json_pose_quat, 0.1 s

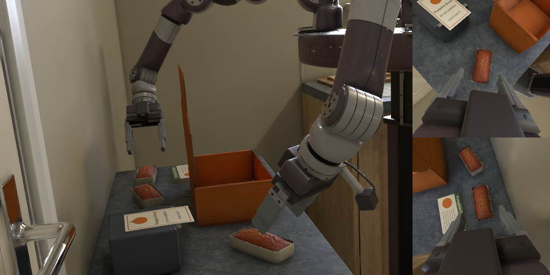R 534 -335 78, 25 56 -79, 91 -41 0, 78. L 517 283 81, 19 -58 -79, -96 -29 -1, 78. Base. Camera 932 936 398, -40 -89 -23, -90 43 -9
{"right": {"position": [0.534, -0.335, 0.078], "rotation": [0.177, -0.795, -0.513, -0.272], "gripper": 0.078}, "left": {"position": [0.517, 0.283, 0.081], "rotation": [0.188, 0.760, -0.564, 0.264], "gripper": 0.078}, "base": [0.000, 0.000, 0.000]}

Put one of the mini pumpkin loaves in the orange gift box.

{"right": {"position": [0.533, -0.335, 0.078]}, "left": {"position": [0.516, 0.282, 0.082]}}
